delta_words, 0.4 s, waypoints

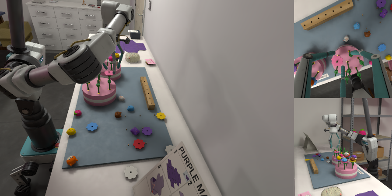R -144 449 805, 0 100 0, -67 0 -74, 61, tips 0 -37 199, 32 19 200, -32 18 200. Base. Camera 652, 7 62 78, 99 -11 0

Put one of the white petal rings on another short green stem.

R right 101 down 46 near 117 cw 2 open 1t500500500i500500500m500500500 B500500500
